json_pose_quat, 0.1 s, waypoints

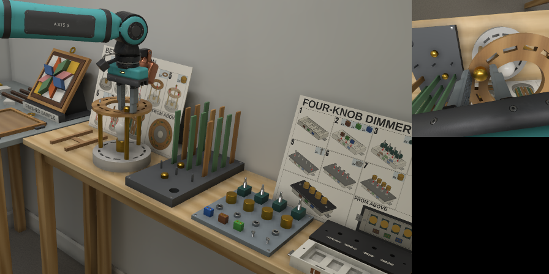R 616 -265 200, 0 0 -100, 2 100 0, 31. Camera -409 -1043 619, 83 42 -36, 47 -88 7
{"arm": {"position": [0.616, -0.265, 0.200], "rotation": [0.001, -0.011, -1.000, 0.000], "gripper": 0.031}}

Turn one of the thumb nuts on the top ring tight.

{"arm": {"position": [0.616, -0.266, 0.201], "rotation": [0.001, 0.372, -0.928, 0.000]}}
